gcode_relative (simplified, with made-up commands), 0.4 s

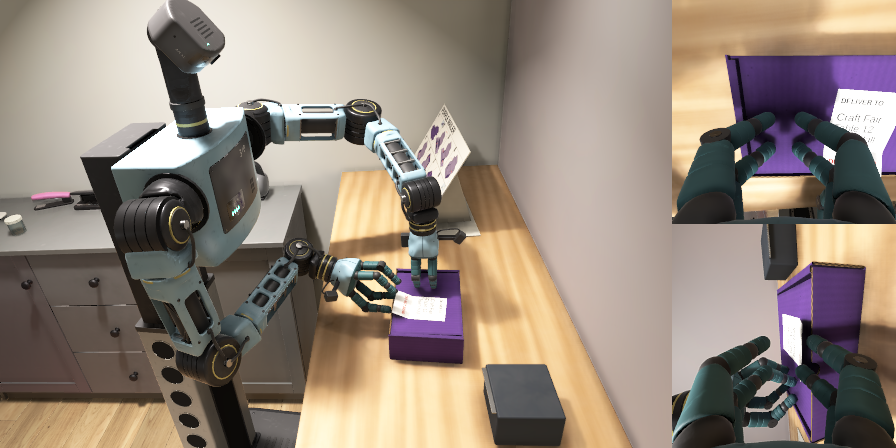R 414 5 955, 95 -14 -29, -29 4 -96, 37, tips 18 -22 131, 19 32 133, -19 21 131, -19 -21 131. L 486 92 931, 4 -1 -100, 1 -100 1, 19, tips 19 19 130, 19 -17 129, -19 -17 129, -19 17 129. Base. Camera 526 -848 1643, -21 84 -51, 98 19 -9

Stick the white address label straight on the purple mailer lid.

T1 G91 G1 X1.0 Y0.3 Z-0.2 A0.0 B0.0 C0.0 S15.7
T1 M100 (index) 0.0 0.0 -0.6
T1 M100 (middle) 0.0 0.9 0.6
T2 G91 G1 X1.0 Y0.2 Z-0.5 A0.0 B0.0 C0.0 S28.4
